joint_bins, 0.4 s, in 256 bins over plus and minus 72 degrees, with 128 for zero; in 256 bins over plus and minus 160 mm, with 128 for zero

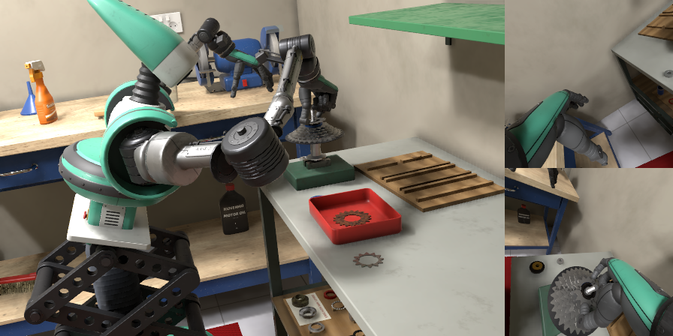R joints 119 56 -70 113 100 -76 18, 511 -103 965, -6 5 -100, 71 71 -1, 33, tips 15 14 109, 16 79 109, 6 45 62, -10 43 56, -22 42 51. L joints 82 83 -21 129 88 -97 42, 452 298 985, 0 -1 -100, -100 0 0, 96, tips 15 12 123, 21 -106 124, 4 -106 125, -13 -107 122, -28 -104 102. Torso joints 91. Base. Camera 109 -1364 1315, 18 93 -32, 97 -22 -12

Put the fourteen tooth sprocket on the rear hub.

129 129 128 130 125 127 134 48 128 128 128 128 128 128 128 128 128 128 128 128 128 128 128 128 128 128 128 128 128 128 255 128 128 128 128 128 128 128 128 128 128 128 128 128 128 128 128 128 128 128
